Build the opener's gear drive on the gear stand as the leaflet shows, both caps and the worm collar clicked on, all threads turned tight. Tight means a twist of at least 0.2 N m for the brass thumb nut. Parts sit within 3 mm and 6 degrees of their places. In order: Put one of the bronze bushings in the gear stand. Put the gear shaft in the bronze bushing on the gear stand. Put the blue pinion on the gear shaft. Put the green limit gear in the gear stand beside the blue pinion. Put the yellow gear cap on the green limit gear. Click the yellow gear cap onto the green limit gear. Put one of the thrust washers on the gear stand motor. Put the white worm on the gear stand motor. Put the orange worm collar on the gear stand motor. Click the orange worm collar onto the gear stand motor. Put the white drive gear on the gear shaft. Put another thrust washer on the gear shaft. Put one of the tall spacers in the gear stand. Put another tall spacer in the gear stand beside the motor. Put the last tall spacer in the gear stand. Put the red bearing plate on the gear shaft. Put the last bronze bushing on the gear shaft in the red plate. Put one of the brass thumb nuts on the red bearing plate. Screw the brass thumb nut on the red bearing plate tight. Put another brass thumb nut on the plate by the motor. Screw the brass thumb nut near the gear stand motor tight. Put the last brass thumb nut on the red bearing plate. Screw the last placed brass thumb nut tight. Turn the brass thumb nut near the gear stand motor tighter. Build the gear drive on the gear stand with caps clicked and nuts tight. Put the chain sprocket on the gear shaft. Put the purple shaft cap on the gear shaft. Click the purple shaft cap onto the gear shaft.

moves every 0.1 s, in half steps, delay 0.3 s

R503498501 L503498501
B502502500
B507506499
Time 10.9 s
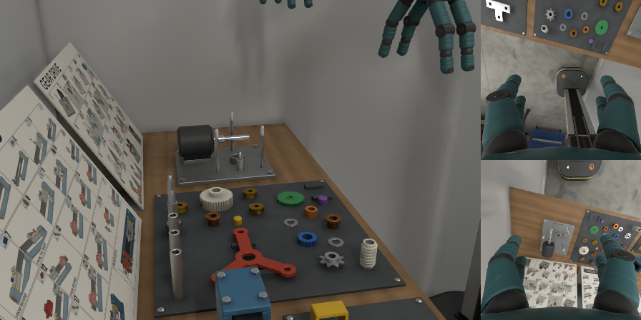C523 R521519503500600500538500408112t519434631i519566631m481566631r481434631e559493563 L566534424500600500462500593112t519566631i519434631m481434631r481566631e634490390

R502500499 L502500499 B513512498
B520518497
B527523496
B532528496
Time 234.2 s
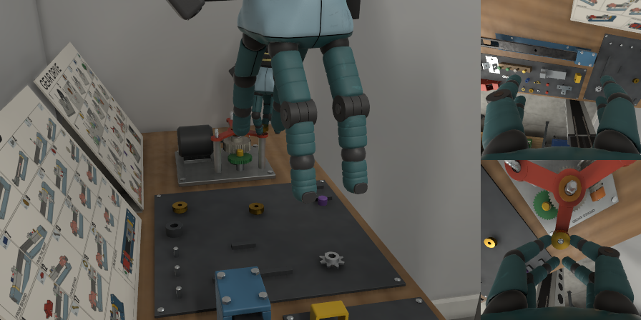C523 R514583487500600500534500594022t519481631i519519631m481509628r481491628e553474525 L508534334500600500470500595112t519566631i519434631m481434631r481566631e573490295

R502500503500478500500t500501500i500499500m500497499r500503499
R503500508500448500500t500498500i500502500m500499499r500501499
R503498515500408500500t500496500i500504500m500502500r500498500
R501498519500378500500t500496500m500503500r500497500e508496504
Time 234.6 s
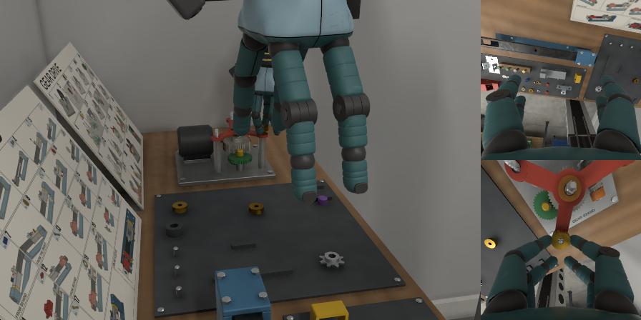C523 R514583487500600500532500595024t518480631i519520631m481513630r481487629e553474525 L508534334500600500470500595112t519566631i519434631m481434631r481566631e573490295

R497498521500362500500m500506501r500494501
R493498519498356501500t500500499i500500499m500507501r500493501
R491498518500354500500t500501500i500499500m500508502r500493502
R486498515500354500500r500494501
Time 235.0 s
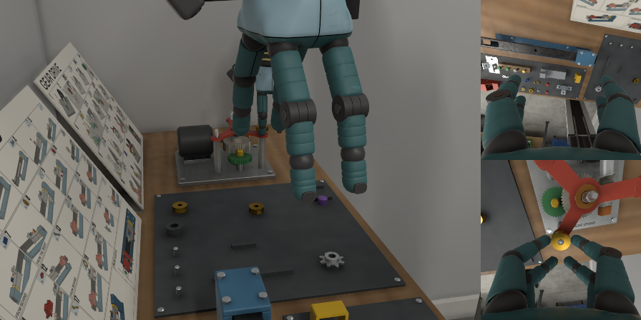C523 R514583490500600500480500598031t519477631i519523631m481513629r481486629e554473526 L508534334500600500470500595112t519566631i519434631m481434631r481566631e573490295

R482498510500354500500m500504501r500496501
R480500506500354500500
R479498502501352502500m500502500
R481498496501354502500r500499500
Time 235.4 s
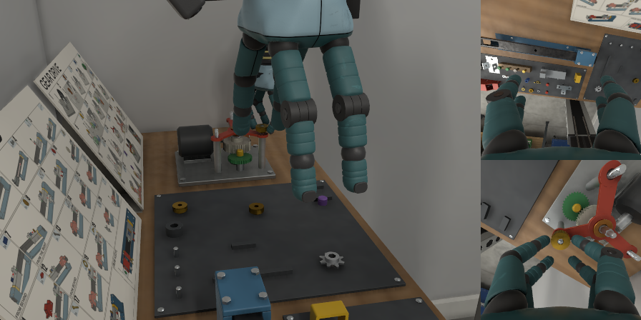C523 R512582493500600500414500550030t519477631i519523631m481521631r481479631e554473526 L508534334500600500470500595112t519566631i519434631m481434631r481566631e573490295

R483498492500354500500
R484498487500354500500
R484498484500354500500
R488498482500354500500
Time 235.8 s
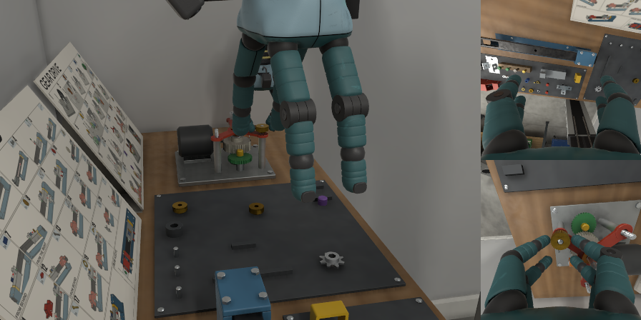C523 R508583493500600500405500468029t519477631i519523631m481523631r481478631e553475525 L508534334500600500470500595112t519566631i519434631m481434631r481566631e573490295

R493498478500352500500
R499498477501352502500
R503498476499354503500
R510500476500354500500
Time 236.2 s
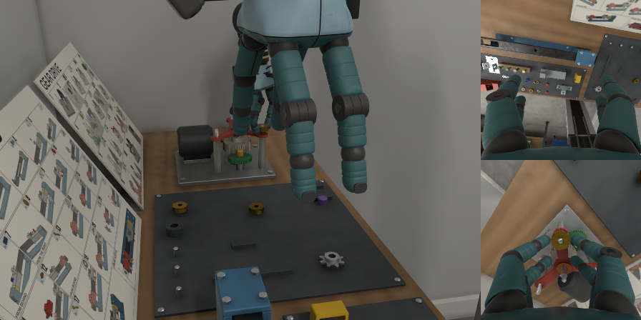C523 R505583490500600500461500408029t519477631i519523631m481523631r481477631e552478525 L508534334500600500470500595112t519566631i519434631m481434631r481566631e573490295

R514500478500354500500
R518498480500354500500
R520498484500354500500
R521498488501354502500
